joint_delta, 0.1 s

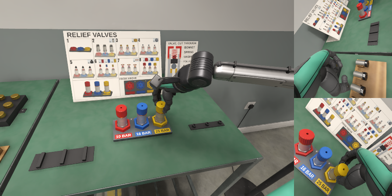R joints 121 77 -113 130 62 -63 59, 473 -238 97, 0 2 -100, 100 4 0, 30, tips 14 25 124, 24 69 125, 6 70 125, -10 42 56, -22 42 51. L joints 116 75 -101 86 123 -71 -51, 521 360 153, 0 0 -100, -51 86 0, 13, tips 17 -27 107, 17 -67 108, 6 -43 74, -10 -41 66, -22 -40 59. Torso joints 222. Base. Head -22 31. Camera 149 -34 434, 71 -32 -63, -37 -93 6

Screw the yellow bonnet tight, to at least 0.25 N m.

R496407500501448327810485t506528491i498486496m499486495r500500500l500500500 L499500500499501501498500i500500500m500500499r500500500l500500500 B500500500 E501500
